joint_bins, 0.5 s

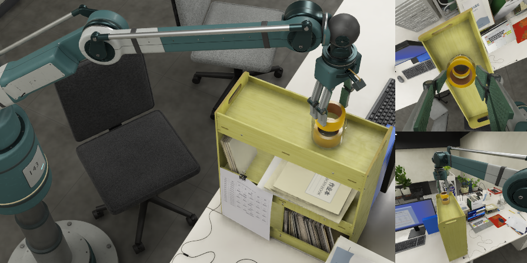R joints -8 56 81 0 90 -133, 1153 161 143, 0 0 -100, -62 -78 0, 83. Torso joints 384. Camera 1241 -1063 1583, -24 57 -79, 95 31 -7

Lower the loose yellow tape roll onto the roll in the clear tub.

128 125 144 128 128 128 114 128
